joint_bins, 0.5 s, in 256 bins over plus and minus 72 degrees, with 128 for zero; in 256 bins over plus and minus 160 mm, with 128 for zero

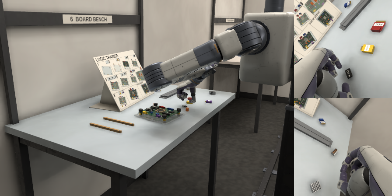R joints 39 75 -38 130 55 -75 50, 472 -310 163, 0 0 -100, 100 0 0, 0, tips 18 40 104, 21 52 107, 7 44 62, -10 43 56, -22 42 51. L joints 61 31 -93 127 21 -91 89, 421 35 32, 2 0 -100, -99 12 -2, 22, tips 17 -21 107, 17 -73 108, 6 -44 74, -10 -40 66, -22 -39 60. Torso joints 675. Base. Camera -324 1189 433, 64 -72 -27, -75 -66 0

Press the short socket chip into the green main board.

128 128 128 128 128 128 128 0 129 138 122 130 118 122 128 128 130 128 128 129 128 127 129 127 127 128 123 126 131 128 60 128 128 128 128 128 128 128 128 128 128 128 128 128 128 128 128 128 128 128
